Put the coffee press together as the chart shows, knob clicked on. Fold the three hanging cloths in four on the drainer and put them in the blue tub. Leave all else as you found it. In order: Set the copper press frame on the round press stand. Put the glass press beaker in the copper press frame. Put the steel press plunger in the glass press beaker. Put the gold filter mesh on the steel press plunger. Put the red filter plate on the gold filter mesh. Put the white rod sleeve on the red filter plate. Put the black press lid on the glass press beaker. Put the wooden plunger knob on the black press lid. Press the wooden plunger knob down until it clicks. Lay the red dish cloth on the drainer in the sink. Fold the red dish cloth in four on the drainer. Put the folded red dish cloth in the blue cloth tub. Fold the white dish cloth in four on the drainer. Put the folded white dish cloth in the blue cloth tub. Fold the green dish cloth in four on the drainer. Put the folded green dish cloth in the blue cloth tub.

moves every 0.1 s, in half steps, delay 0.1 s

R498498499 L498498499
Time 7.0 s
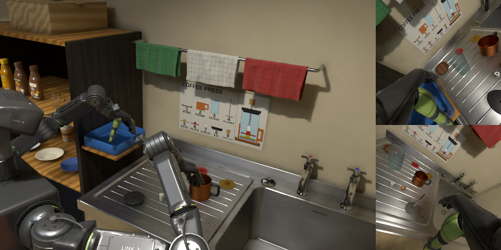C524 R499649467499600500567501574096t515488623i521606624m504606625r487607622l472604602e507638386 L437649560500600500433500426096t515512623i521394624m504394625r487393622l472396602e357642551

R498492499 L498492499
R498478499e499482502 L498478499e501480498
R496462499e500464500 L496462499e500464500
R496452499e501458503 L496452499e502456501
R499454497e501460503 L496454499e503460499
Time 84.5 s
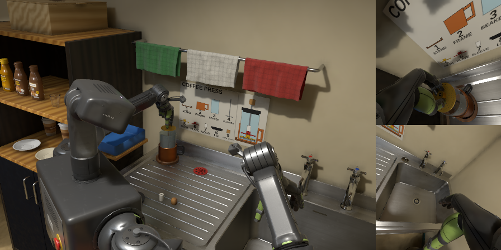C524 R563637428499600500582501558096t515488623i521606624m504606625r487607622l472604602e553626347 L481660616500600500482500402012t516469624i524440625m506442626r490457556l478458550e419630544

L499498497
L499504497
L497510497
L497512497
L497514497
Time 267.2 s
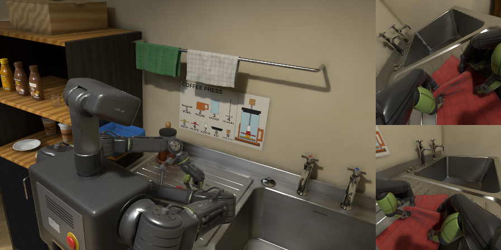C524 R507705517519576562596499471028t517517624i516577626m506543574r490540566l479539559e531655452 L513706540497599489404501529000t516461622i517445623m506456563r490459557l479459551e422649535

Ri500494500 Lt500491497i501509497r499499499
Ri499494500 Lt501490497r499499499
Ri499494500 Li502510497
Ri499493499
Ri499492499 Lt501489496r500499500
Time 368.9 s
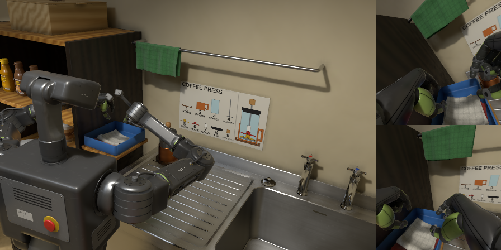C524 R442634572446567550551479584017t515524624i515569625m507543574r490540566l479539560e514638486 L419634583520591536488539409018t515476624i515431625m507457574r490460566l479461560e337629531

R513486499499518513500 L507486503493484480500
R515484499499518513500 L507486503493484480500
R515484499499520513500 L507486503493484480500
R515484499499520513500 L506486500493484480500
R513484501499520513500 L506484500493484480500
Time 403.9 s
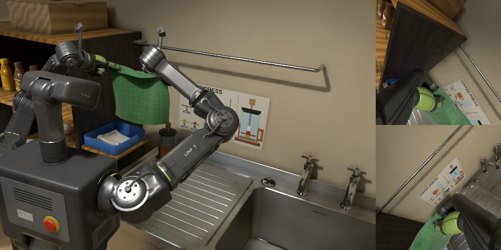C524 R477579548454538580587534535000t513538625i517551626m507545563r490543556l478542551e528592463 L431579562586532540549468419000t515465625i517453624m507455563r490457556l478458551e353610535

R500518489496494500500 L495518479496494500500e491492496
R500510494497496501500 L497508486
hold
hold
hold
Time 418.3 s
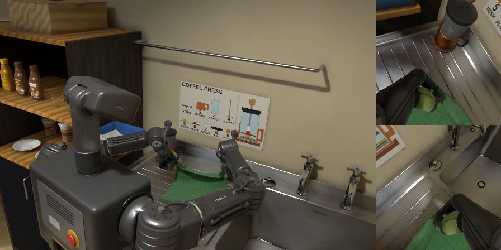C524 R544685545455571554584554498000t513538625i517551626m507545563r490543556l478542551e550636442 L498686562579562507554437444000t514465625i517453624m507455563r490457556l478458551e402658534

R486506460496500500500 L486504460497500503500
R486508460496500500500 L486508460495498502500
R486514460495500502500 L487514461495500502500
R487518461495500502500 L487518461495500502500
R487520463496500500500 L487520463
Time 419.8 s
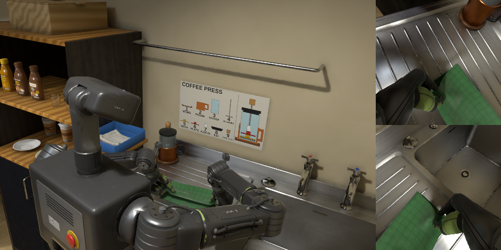C524 R534701518455576547584554491000t513538625i517551626m507545563r490543556l478542551e559641426 L489701535576565502557435450000t514465625i517453624m507455563r490457556l478458551e395671527

R496506488 L495508485e501518487
R497502492
hold
hold
hold
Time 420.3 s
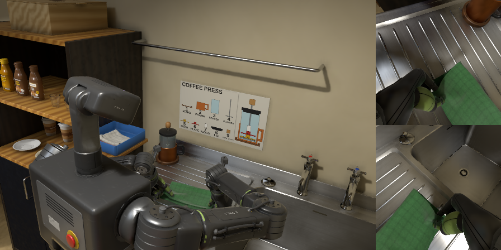C524 R533702516456577546584554491000t513538625i517551626m507545563r490543556l478542551e559642425 L488702533576565502557435450000t514465625i517453624m507455563r490457556l478458551e395673525

hold
L499498497
hold
L498500499
hold
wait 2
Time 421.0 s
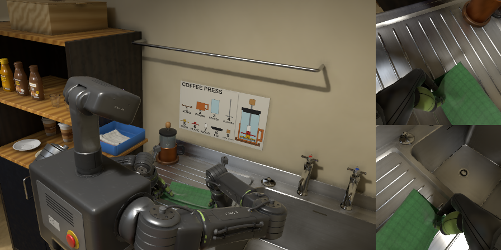C524 R533702516456577546584554491000t513538625i517551626m507545563r490543556l478542551e559642425 L488703533576565502557435450000t514465625i517453624m507455563r490457556l478458551e394673525

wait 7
R500496496t504517494i503485494 L498494495t502483494i502513494
R498494495t503506497i501497498m500499503r500499502l500500502 L498492495t501494497i500501499m500501503r500501502l500501501
R500494496t502487500i495518501m500499506r500498507l501499503 L497490497t500510499i497480502m500501506r500502506l501502506
R501494496t502476500i495527501m500498508r500498508l500499505 L496492499t500519500i497474502m500502508r500504507l501503507
R503492497t502477501i496525500m500499508r500499506l500499504 L496492499t500519500i497473500m500501508r500502507l501502506
R503492497t500488500i498512499m500500506r500499503 L496492499t500511500i499486499m500501504l500500504
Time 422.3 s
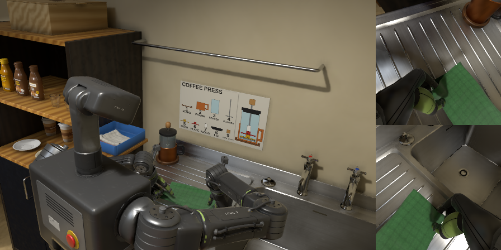C524 R533701516456577546584554491018t515524625i517570626m507543570r490540563l478541555e560641425 L487701533576565502557435450018t515477624i516431627m507457570r490460562l479461557e394672525

R504494495r500500502l500500502 L494492500i499495499m500499503r500500502l500500502
R507494494 L491492501t500501500r500500502
R511492494l500500502 L489492502
R514492492 L486494503
R516492491 L481494504
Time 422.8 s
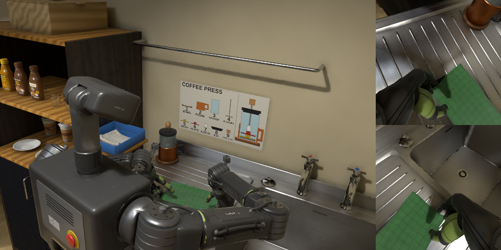C524 R535700515456577546584554491029t515516625i515577625m507543575r490540566l478540558e560641423 L485700533576565502557435450029t515484624i515423625m507456574r490460566l479461560e393672526

R519492490l501499501 L479492505
R521488491 L476488506
R521484489 L476486508
R521480489 L478482507
R518476492 L481476505
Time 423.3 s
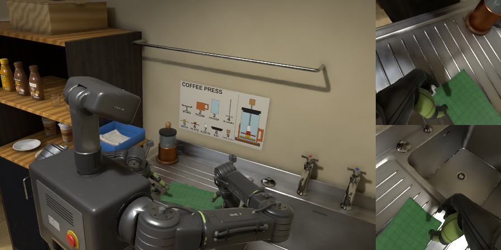C524 R541698513456577546584554491029t515516625i515577625m507543575r490540566l479539559e562639420 L480698535576565502557435450029t515484624i515423625m507456574r490460566l479461560e386669526

R514472492 L486470503
R511470494 L490468503
R503478497 L494478500
hold
hold
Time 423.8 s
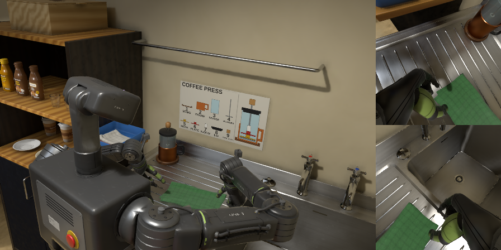C524 R544691512456577546584554491029t515516625i515577625m507543575r490540566l479539559e563636418 L476691537576565502557435450029t515484624i515423625m507456574r490460566l479461560e384666527

hold
hold
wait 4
R497498497t500491500i500509500 L503496499503504503500t500509500i500491500
R495498496501502498500 L506494500507510505500
R495498496501504496500 L508492501509512505500
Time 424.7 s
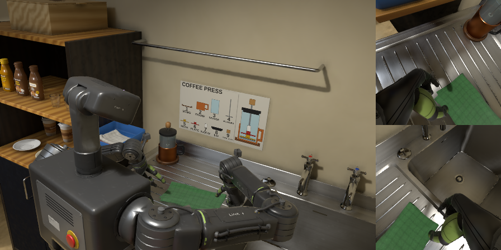C524 R544691512456577546584553491039t515510625i515584625m507543575r490540566l479539559e563636418 L477691537575567501556437446039t515490624i515416625m507456574r490460566l479461560e385666528

R493496497502502494500 L508492501508514507500
R491494495500502494500 L508492501509518510500
R491494495500504494500 L510490502511520511500
R491496496502504494500 L511490504513520511500
R490498494502502494500 L511490504513520511500e516484513
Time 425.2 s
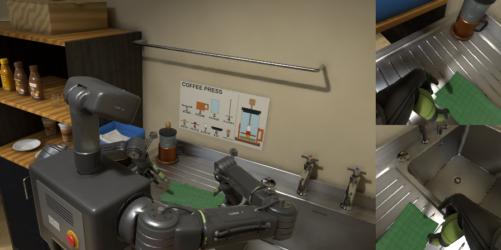C524 R542691511462579549587549489042t515507625i515586625m507543575r490540566l479539559e563635419 L479689538568573495551448432043t515493624i515414625m507456574r490460566l479461560e389664530

R490496494502502494500 L512490502513520510500
R491494495502504494500 L512490502513520510500
R491496495502504494500 L510490502513520511500
R491496495500502494500 L512490502513520511500
R489496496500502494500 L512492502513522511500
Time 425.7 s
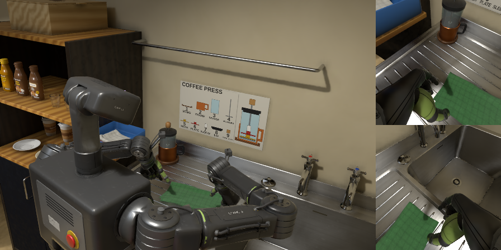C524 R540690510468580550589544487042t515507625i515586625m507543575r490540566l479539559e563635419 L482688539558581492541462417043t515493624i515414625m507456574r490460566l479461560e393660532

R491496496502504494500 L512490502513522511500
R491496495502504494500 L510490502513520511500
R490494494502502494500 L510490502513520511500
R489494496502502494500 L513490501513520511500
R491496495502504494500 L513490501513520510500
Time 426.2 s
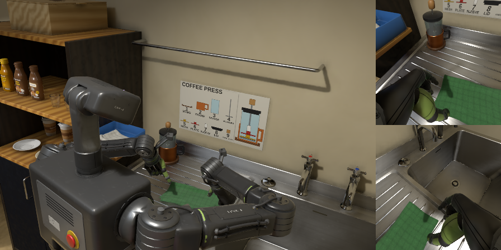C524 R537689510474581553591539485042t515507625i515586625m507543575r490540566l479539559e562635421 L485686540547588491527476407043t515493624i515414625m507456574r490460566l479461560e398657534

R491496495502504494500 L510490502513520510500
R491496496502502494500 L510490502511520511500
R489496496501502492500 L512490502511520511500
R490496494501504492500 L513492501513520511500
R491496495502504494500 L513492501513520511500
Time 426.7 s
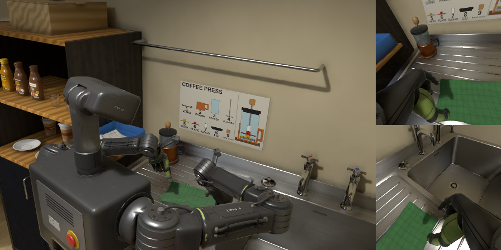C524 R535689509481581555593534483042t515507625i515586625m507543575r490540566l479539559e561635423 L488684541536593494509489401043t515493624i515414625m507456574r490460566l479461560e401654536

R491496496502502494500 L512490502513520511500
R489496496502502494500 L510490502513522510500
R489496496502504494500 L511490500513522510500e509482505
R488498498502504494500 L511492500513520511500
R488498498500502494500 L513492501513520511500
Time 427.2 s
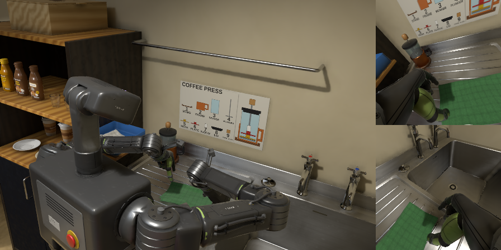C524 R533688509487581557594529481042t515507625i515586625m507543575r490540566l479539559e560635426 L491682542525597499490502401043t515493624i515414625m507456574r490460566l479461560e404651537

R491498496500502494500 L513494501510522508500
R488498498502504494500 L514496501504524506500
R488500498502504494500 L514498501502526505500
R488500498502502494500 L514498501501526503500
R487498499502502494500 L514500501501526503500
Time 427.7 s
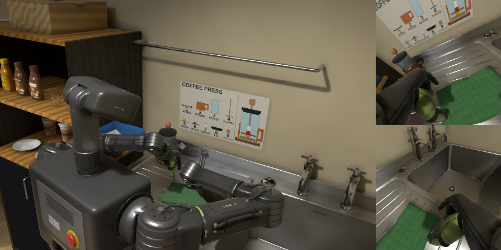C524 R531689508492581558595524478042t515507625i515586625m507543575r490540566l479539559e558635429 L495682543519598499469505405043t515493624i515414625m507456574r490460566l479461560e405649537

R487498499502504494500 L514500501501526503500
R489500500502504494500 L514500501500524504500
R487502499500502494500 L514498501500524504500
R487502499500502494500 L515500499501528503500
R488500498502504494500 L514500501501528503500
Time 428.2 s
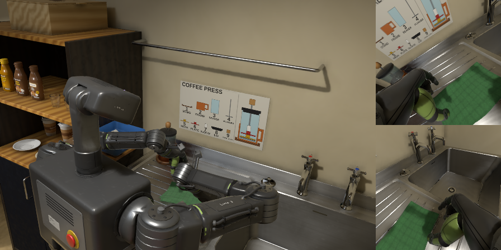C524 R527689509499581559595519476042t515507625i515586625m507543575r490540566l479539559e555636434 L499683544514599495444504417043t515493624i515414625m507456574r490460566l479461560e404647538

R487500499502504494500e489494517 L514500501500526504500e505488504
R487500499502502494500e488488519 L517500500500526504500
R487500499502502494500e488484519 L517498500501526503500
R487500499502504494500e485486522 L515498499501526503500
R487500499502504494500e486490520 L515500499501526503500
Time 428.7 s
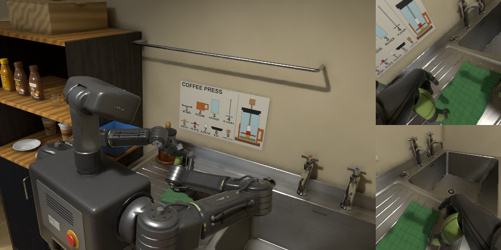C524 R524690509505579561595514473042t515507625i515586625m507543575r490540566l479539559e552633439 L504683545509599492425501434043t515493624i515414625m507456574r490460566l479461560e405645538

R487500499502502494500e486490518 L514500501500526504500
R487500499500502494500e486488518 L516500502502524505500
R487502499500504494500e483488521 L517500500503524503500
R487500499502504494500 L515498499501526503500
R487502499502502494500 L515500499500526504500
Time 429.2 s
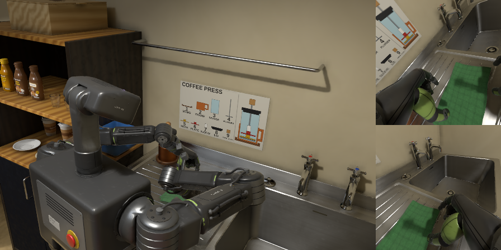C524 R521690510511578561595509471042t515507625i515586625m507543575r490540566l479539559e548631444 L507684546503600492412499452043t515493624i515414625m507456574r490460566l479461560e408644539

R487500499502502494500 L515498499500526504500
R487500499502502494500 L516500498500526504500
R489502500502504494500 L517500500501526503500
R489502500502504494500e479492520 L517500500501526503500
R489502502500502494500e479488520 L515500499500526504500
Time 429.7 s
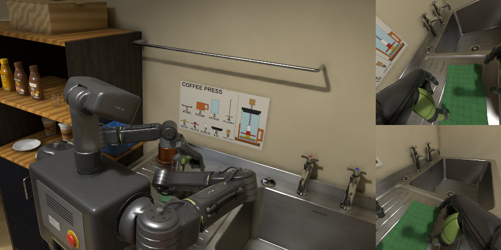C524 R518691511517576562595505469042t515507625i515586625m507543575r490540566l479539559e544632448 L512685547497600492403496476043t515493624i515414625m507456574r490460566l479461560e414643538

R489502502500502494500e480492518 L515500499500526504500
R490504503502504494500e481500516 L515500499503526503500
R490502505 L515502499503526503500
R486506508501502496500 L511512498500526500500
R484510513 L509520499499524497500
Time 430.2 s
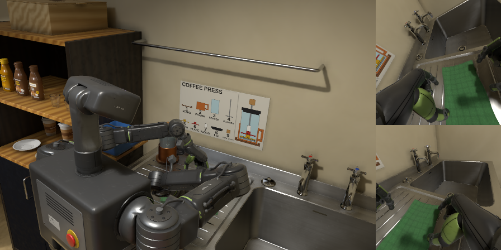C524 R515693513523575563594500466042t515507625i515586625m507543575r490540566l479539559e537631454 L516687547492600494400493503043t515493624i515414625m507456574r490460566l479461560e423643537

R483516521e480528512 L506528500500524496500
R484518526e482540508 L503534499500524494500
R485518526e480544507 L503534499500522494500
R488514525e481540505 L503528499500520494500
R490514520e483532504 L503526499500516496500
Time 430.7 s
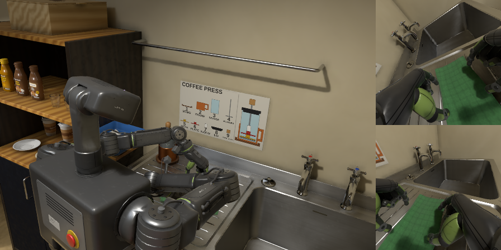C524 R511698521523575563594499466042t515507625i515586625m507543575r490540566l479539559e532641457 L517696548496600495403498525043t515493624i515414625m507456574r490460566l479461560e426649534

R492512516e486526503 L501522498500514496500
R493508512e489520502 L501516496499512497500
R495506509e489518502 L501510498499508497500
R499502504e496512499 L501504498
R500500500
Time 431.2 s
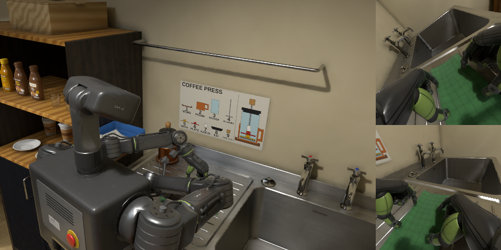C524 R509701524523575563594500466042t515507625i515586625m507543575r490540566l479539559e529646457 L518700548499600494406501534043t515493624i515414625m507456574r490460566l479461560e428651533

L500498496
hold
Rt500498500i500502500 Lt500502500i500498500
R501502496 L501502496
R504506495i500502500e502516494 L502506494
R505508493e504524491 L503508493
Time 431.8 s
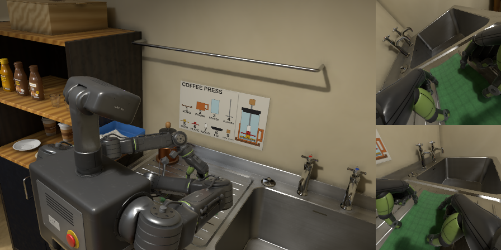C524 R509701524523574563594500466045t515506625i515588625m507543575r490540566l479539559e529646457 L518701548499600494406501534045t515495624i515412625m507456574r490460566l479461560e428652533

R505510493e501522492 L505510493
R502508494e498520493 L505510493
R502510494e498520493 L502510494
R501510496e498520493 L500510496
R501508498e498518495 L499508497
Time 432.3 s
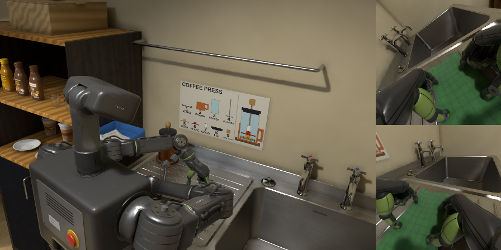C524 R510705524523574563594500466045t515505625i515588625m507543575r490540566l479539559e529653454 L519705547499600494406501534046t515495624i515412625m507456574r490460566l479461560e429653532

R501506496e496512499 L499506497
R501506496e499508497 L499506497
hold
R501504498
hold
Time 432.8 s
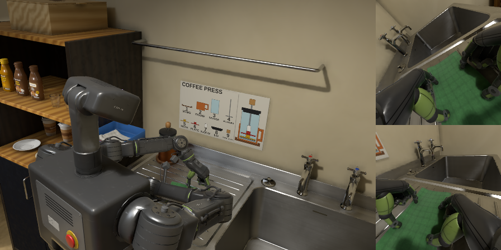C524 R510705524523574563594500466046t517505625i515588625m507543575r490540566l479539559e529655454 L519705547499600495406500534046t515495624i515412625m507456574r490460566l479461560e430653532

R501504498498500499500
Rt498504500i500495500 Lt500494500i500505500
hold
Rt498504500i499495500 Li500505500
Rt498504500i499495500 Lt500494500i500505500
Rt498504500i499495500 Li500505500
Rt498504500 Lt500494500i500505500
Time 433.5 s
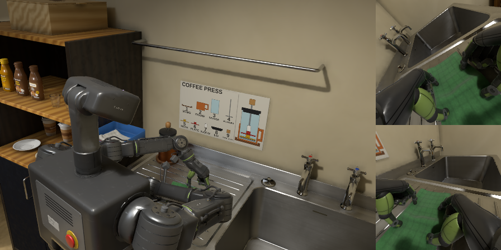C524 R510705524523574563594499466040t517508625i515583625m507543575r490540566l479539559e529655454 L519705547499600495406501534038t515491624i515418625m507456574r490460566l479461560e430653532

Rt498499500i500495500 Li500505500
Lt500495500i500505500
Ri500495500 Lt501495500i501505500
Ri499495500 Li501505500
Ri499495500 Lt500495500i500505500
